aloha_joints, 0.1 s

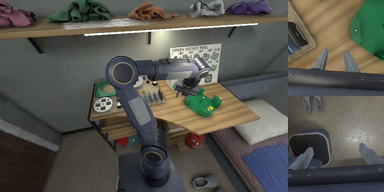R joints -12 -5 -24 109 -23 72 -5, 328 -348 842, 0 0 -100, 0 -100 0, 110. L joints -22 -17 -33 110 -40 79 52, 287 422 875, 5 19 -98, 83 -55 -7, 38. Torso joints 295. Base. Head 78 47. Camera -13 78 1308, 14 67 -73, 98 -20 0
[-0.391, -0.297, -0.571, 1.917, -0.694, 1.371, 0.903, 0.34, -0.217, -0.085, -0.419, 1.910, -0.395, 1.262, -0.089, 1.00, 0.295, 0.000, 0.000, 0.000, 1.370, 0.821]

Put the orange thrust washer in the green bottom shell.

[-0.323, -0.307, -0.662, 1.844, -0.722, 1.343, 0.834, 0.34, -0.217, -0.085, -0.418, 1.909, -0.396, 1.263, -0.088, 1.00, 0.295, 0.000, 0.000, 0.000, 1.369, 0.821]
